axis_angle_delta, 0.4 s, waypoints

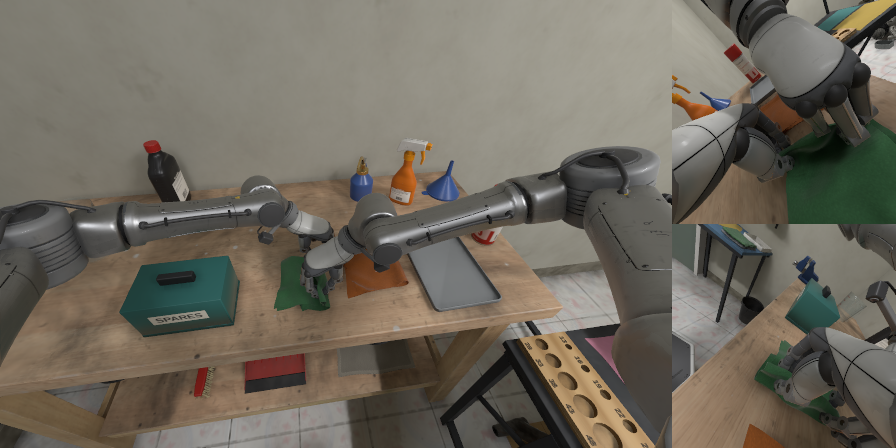R 509 -32 187, 0 3 -100, 0 100 3, 1, tips 18 45 132, 25 62 135, 6 61 134, -11 47 60. L 610 -31 188, 0 -3 -100, -1 100 -3, 1, tips 18 -44 133, 25 -61 135, 7 -62 135, -11 -47 60. Base. Head -8 42. Camera 139 -12 735, 73 -10 -67, -14 -99 0

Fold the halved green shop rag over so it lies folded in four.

right position: -0.1 0.0 -0.1; rotation: -0.93 0.37 0.08 0.1; gripper: 0.0; thumb: 0.0 1.1 -0.4; index: -0.1 -0.8 -0.3; middle: 0.0 -0.6 -0.3; ring: 0.0 0.0 0.0
left position: 0.1 0.1 -0.2; gripper: 0.0; thumb: 0.1 -1.3 -0.5; index: -0.2 0.7 -0.3; middle: -0.1 0.8 -0.3; ring: 0.0 0.0 0.0
base: 0.0 0.0 0.0
